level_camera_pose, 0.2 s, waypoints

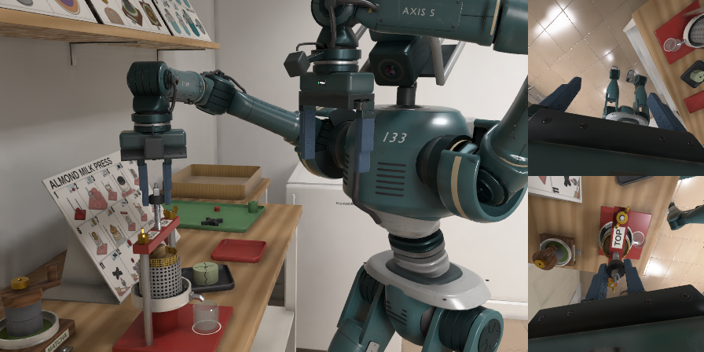R -193 230 868, 1 100 -2, 98 0 22, 27. L 100 129 718, 0 100 0, -53 0 85, 110. Base. Camera 491, 0 21 98, 100 0 0
R452557467501600498598500522027 L525532429500600500447500585110 B500500500

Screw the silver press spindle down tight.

R451557467501600499597499474021
